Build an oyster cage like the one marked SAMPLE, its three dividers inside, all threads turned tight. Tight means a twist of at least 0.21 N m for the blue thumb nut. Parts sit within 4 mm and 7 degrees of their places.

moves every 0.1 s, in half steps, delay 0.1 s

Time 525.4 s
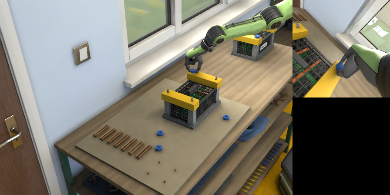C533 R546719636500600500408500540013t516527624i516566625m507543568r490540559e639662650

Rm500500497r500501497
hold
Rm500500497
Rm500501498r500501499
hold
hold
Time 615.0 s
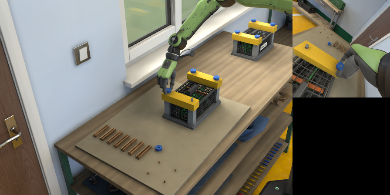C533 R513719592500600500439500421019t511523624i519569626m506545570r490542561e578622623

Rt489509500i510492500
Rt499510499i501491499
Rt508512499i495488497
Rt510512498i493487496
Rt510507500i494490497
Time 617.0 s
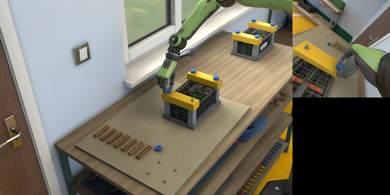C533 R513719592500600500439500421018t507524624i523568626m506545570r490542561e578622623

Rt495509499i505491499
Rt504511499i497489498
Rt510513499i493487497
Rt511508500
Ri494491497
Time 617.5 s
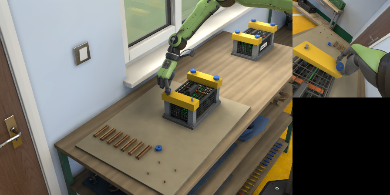C533 R513719592500600500439500421004t500533624i530559626m506545570r490542561e578622623

Rt511507498i493491496
Rt512507498i493491496
Rt513508498i493491496
Rt513509497i493490496
Rt513511497i493489496
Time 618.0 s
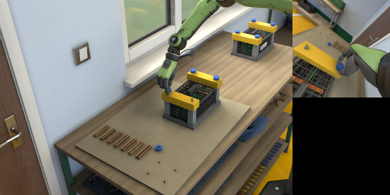C533 R513719592500600500439500421010t505529624i524563626m506545570r490542561e578622623

Rt513512496i494488496
hold
Rt505500500i497500500
Rt503497500i499503500
Rt502496500i499504500
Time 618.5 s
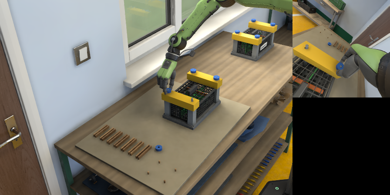C533 R513719592500600500439500421015t516526624i515566626m506545570r490542561e578622623

Rt498497499i502503499
Rt490499500i508500500
Rt484504500i514496500
Rt484508500i515492500
Rt491509500i508491499
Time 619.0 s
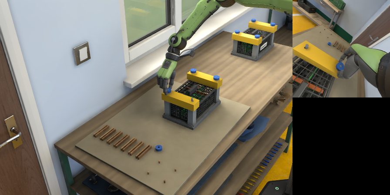C533 R513719592500600500439500421017t504525624i527569627m506545570r490542561e578622623

Rt501510500i499487498
Rt508512499i492485497
Rt510512498i493487496
Rt511507499i494490497
Ri494490497
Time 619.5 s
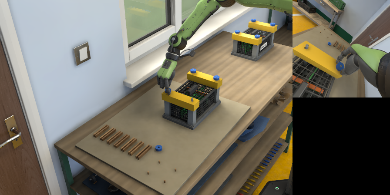C533 R513719592500600500439500421004t501533624i530560626m506545570r490542561e578622623

Rt511507498i493491496
Rt512508498i492491496
Rt513509497i492491496
Rt514510497i493490496
Rt513512496i494488496
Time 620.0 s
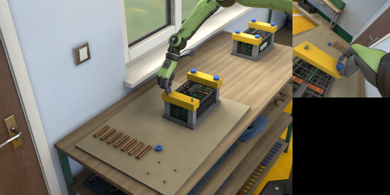C533 R513719592500600500439500421011t507528624i522564626m506545570r490542561e578622623

Rt511513496
hold
Rt503499500i498501500
Rt502496500i499504500
Rt500496500
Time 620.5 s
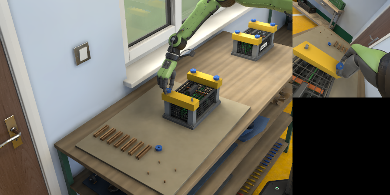C533 R513719592500600500439500421015t516526624i515567626m506545570r490542561e578622623

Rt493497500i506502500
Rt486502500i513498500
Rt483507500i516494500
Rt488509500i511491500
Rt497510499i502489498
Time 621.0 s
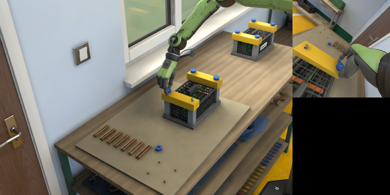C533 R513719592500600500439500421015t501527624i531569627m506545570r490542561e578622623

Rt506511499i494484497
Rt510512499i492484496
Rt511508500i494490497
hold
Rt511507498i493491496
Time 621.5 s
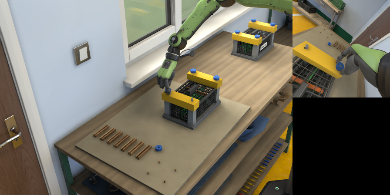C533 R513719592500600500439500421004t501533624i530559626m506545570r490542561e578622623

Rt512508498i492491496
Rt514508497i492491496
Rt514509497i492490496
Rt513511497i493489496
Rt512512496
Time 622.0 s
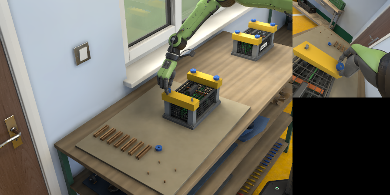C533 R513719592500600500439500421012t509528624i521565626m506545570r490542561e578622623

Ri498487496
Rt505500500i498500500
Rt503496500i498503500
Rt501496500i498504500
Rt496497500i503503500
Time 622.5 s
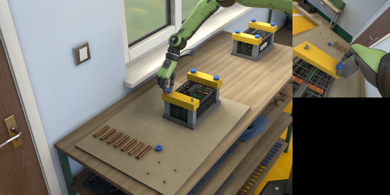C533 R513719592500600500439500421016t517525624i515568626m506545570r490542561e578622623

Rt488500500i510500500
Rt483505500i515495500
Rt485508500i514492500
Rt493509500i506490499
Rt503511499i497486497
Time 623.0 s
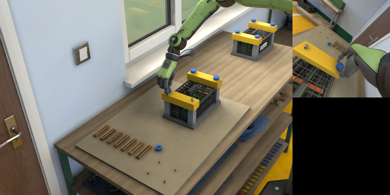C533 R513719592500600500439500421013t498528624i533567627m506545570r490542561e578622623

Rt509513499i492484496
Rt512508499
Ri494490497
Rt511507499i494491497
Rt512507498i493491496
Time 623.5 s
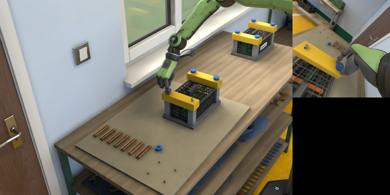C533 R513719592500600500439500421004t501533624i529560626m506545570r490542561e578622623

Rt513508498i493491496
Rt513509497i492491496
Rt513510497i492490496
Rt513511496i494488496
Ri497487496
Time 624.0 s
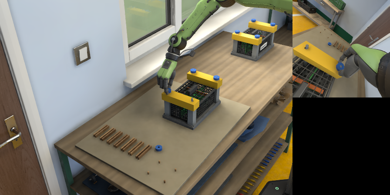C533 R513719592500600500439500421012t509528624i519565626m506545570r490542561e578622623

Rt506499500i497500500
Rt505497500i498503500
Rt504495500i498505500
Rt499496500i500503500
Rt491499500i507501500
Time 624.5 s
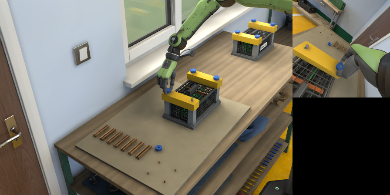C533 R513719592500600500439500421018t517523624i515569626m506545570r490542561e578622623

Rt485504500i514497500
Rt484508500i516493500
Rt490509500i510491499
Rt499510500i501490499
Rt506512499i494488497
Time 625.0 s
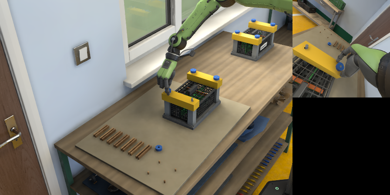C533 R513719592500600500439500421008t498530624i532562626m506545570r490542561e578622623

Rt510512499i493487497
Rt510507499i494491497
Rt511506499
Ri493492496
Rt512507498i493492496
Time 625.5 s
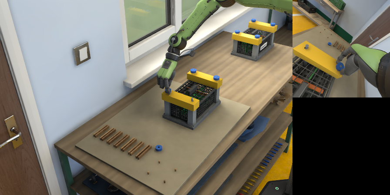C533 R513719592500600500439500421004t502533624i528559626m506545570r490542561e578622623

Rt513508498i492492496
Rt515508497i493491496
Rt515510497i493490496
Rt514511497i495489497
Rt513512497
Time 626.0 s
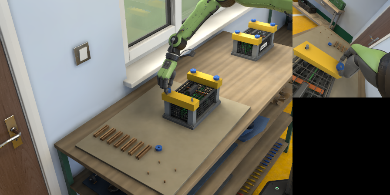C533 R513719591500600500439500421011t508528624i518564626m506545570r490542561e578622623

Rt508498500i497502500
Rt507495500i497505500
Rt504495500
Rt496497500i504502500
Rt488501500i512498500
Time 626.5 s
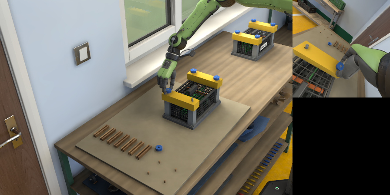C533 R513719592500600500439500421019t515523624i515569626m506545570r490542561e578622623

Rt484506500i516494500
Rt486508500i513492500
Rt495509500i505491499
Rt504511500i497489498
Rt510513499i493487497
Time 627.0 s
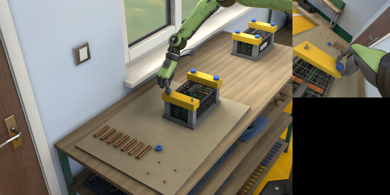C533 R513719592500600500439500421004t499533624i531559626m506545570r490542561e578622623

Rt511508499i493491497
Rt511507499
Ri494492496
Rt513507498i494492496
Rt514507498i493492496
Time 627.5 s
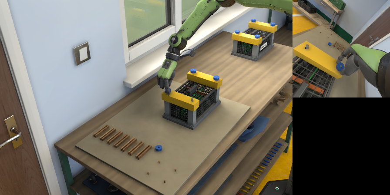C533 R513719592500600500439500421004t500533623i527560626m506545570r490542561e578622623

Rt516508498i492492497
Rt516508498i492491497
Rt516510498i493490497
Rt516511497
Rt513498501i496502500
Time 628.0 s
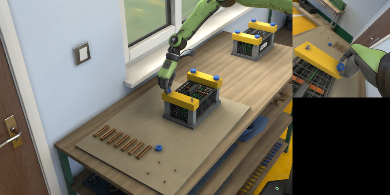C533 R514719591500600500440500420011t503528623i518564626m506545570r490542561e578622623

Rt514496501i497505500
Rt511496501i497506500
Rt499497500i501503500
Rt490499500i508500500
Rt484504500i514496500
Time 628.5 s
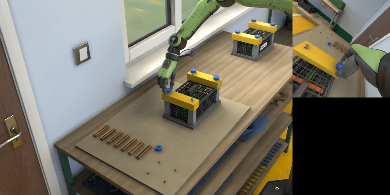C533 R513719592500600500439500421019t513523624i518570626m506545570r490542561e578622623

Rt484508499i515492499
Rt491509499i508491499
Rt501510500i500490499
Rt508512499i494488497
Rt510512499i493487497
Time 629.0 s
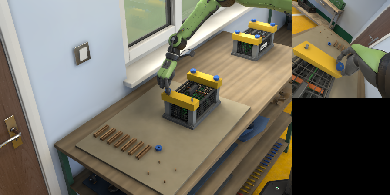C533 R513719592500600500439500421003t500534624i530559626m506545570r490542561e578622623

Rt511507499i494490497
Ri494491497
Rt511507498i493491496
Rt513507498i493491496
Rt514508498i492492496
Rt515509497i493491496
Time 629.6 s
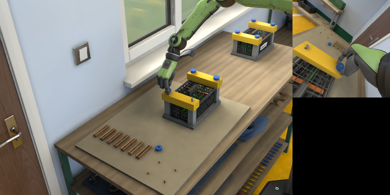C533 R513719591500600500439500421006t502531623i525561626m506545570r490542561e578622623

Rt515510497i493490496
Rt515511497
hold
Rt512508499i499492498
Rt512500500i498500499
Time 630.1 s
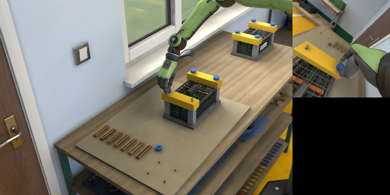C533 R513719591500600500440500420011t505528623i517564626m506545570r490542561e578622623

Rt512494501i497506500
hold
Rt502497500
Ri500501500
Ri501500500
Ri500499500
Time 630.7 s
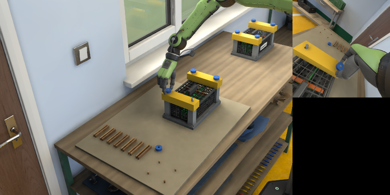C533 R513719592500600500439500421020t516522624i515570626m506545570r490542561e578622623

Ri500501500m500500502r500499502
Rt499500501m500499504r500499504
Rm500499504r500499504
Rt499497500i500504499
hold
hold
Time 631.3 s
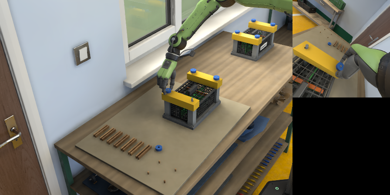C533 R513719592500600500439500421023t515520624i515574625m506544574r490540566e578622623

Rt500499500i500501500
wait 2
R500496500
R500484500e500484500
R502470500e500470500
R502466499e500466500
R502476499e502476500
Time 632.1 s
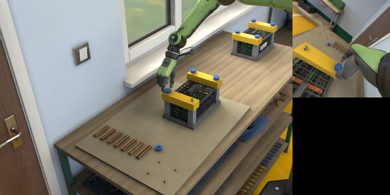C533 R513715592500600500439500421025t515519624i515575625m506544574r490540566e578617623

hold
hold
hold
hold
hold
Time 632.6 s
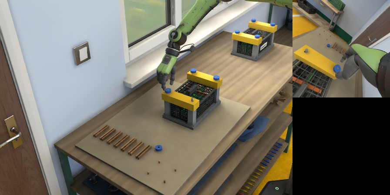C533 R513713592500600500439500421025t515519624i515575625m506544574r490540566e578616623

R500502500502506500500
R498508500502514500500
R500514498500522500500
R500516500500526500500
R500514500500528500500
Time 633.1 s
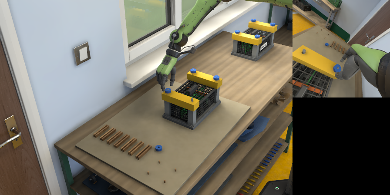C533 R513715592500600500430500428025t515519624i515575625m506544574r490540566e578616624

R500512500500528500500
R502512499500526500500
R502510499500522500500
R500506500500518502500
R500504500500512502500
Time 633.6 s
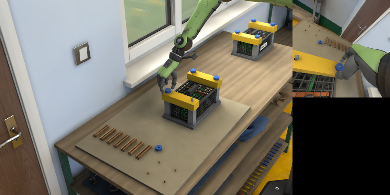C533 R513718592500600500416500446025t515519624i515575625m506544574r490540566e578616623

R502502500
R502500500500502500500
hold
hold
hold
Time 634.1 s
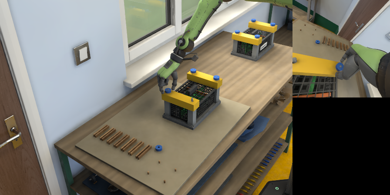C533 R513719592500600500414500450025t515519624i515575625m506544574r490540566e578616623

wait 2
R502500500502502500500
hold
R502500499500502500500
hold
R500500500500502500500
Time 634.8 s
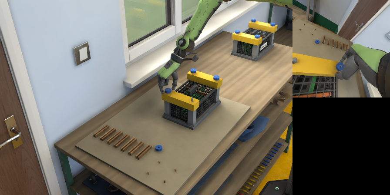C533 R513719592500600500413500451025t515519624i515575625m506544574r490540566e577616623

hold
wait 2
Rt500505500i500496500
hold
Rt500505500i500496500
Rt500504500i500496500
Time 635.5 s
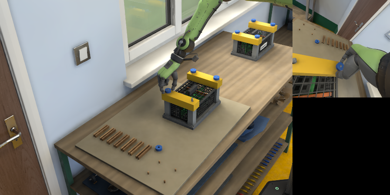C533 R513719592500600501413500451019t515523624i515571625m506544574r490540566e577616623

Rt500503500i500496500
Rt500503500i500496500
Rt500504500i500496500
Rt500500499i499500500
Rt500504499i500496499m500500499
Rt501508498i501492498m500500497r500500497
Rt501511498i502489497
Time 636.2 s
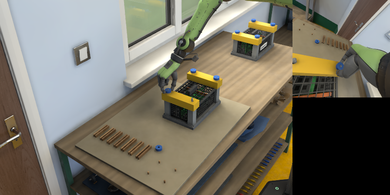C533 R513719592500600501413500451013t515527624i515567625m506544573r490540566e577616623

Rm500500497r500500497
Rt501511498m500500497r500500497
R500500498m500500497
Rm500500497r500500497
Rm500500497r500501497
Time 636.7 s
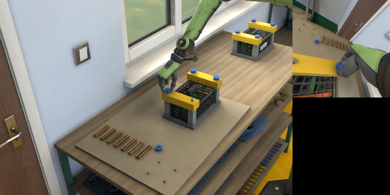C533 R513719592500600501413500451012t515528624i516566625m506544568r490541561e577616623

hold
Rt501510497m500500497r500501498
hold
Rm500501497r500501498
hold
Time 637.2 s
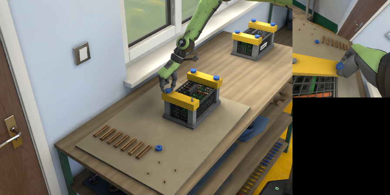C533 R513719592500600501413500451012t515528624i516566625m507545563r490542556e577616623

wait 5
Rt501506499i501494499m500500501r500500501
Rt500496500i500504500m500500502r500499502
Rt498495500i502505500m500500503r500499503
Rt492497500i507503500
Rt487503500i513498500m500500502r500500502
Rt485507500i514493500m500500502
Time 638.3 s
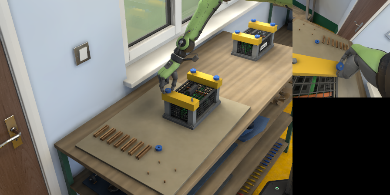C533 R513719592500600501413500451019t510524624i521570625m507545566r490542559e577616623

Rt490509500i509491500r500500501
Rt499510500i502491499m500500502r500500501
Rt507512499i495489497r500500501
Rt510512498i493488496r500500501
Rt511507500i494492498
